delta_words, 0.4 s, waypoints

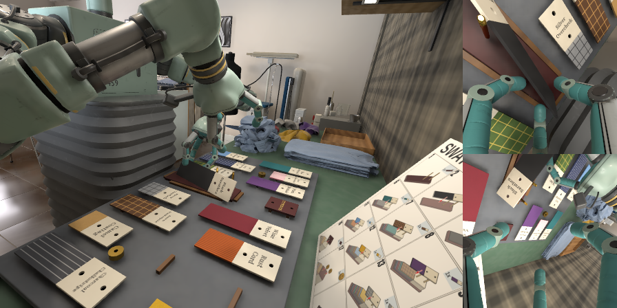R 9 107 475, 29 74 60, 33 -67 67, 91, tips 0 -54 147, 46 27 146, -46 27 147. L -96 261 618, -31 87 -38, -57 -49 -66, 44, tips 0 30 147, 26 -15 147, -26 -15 146. Base. Camera 330, 3 34 94, 100 -8 0

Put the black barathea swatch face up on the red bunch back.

R down 1 near 1 open 1t500500500i500500500m500500500 L tipaway 1 close 11t500493500i495504500m505503500 B501500500
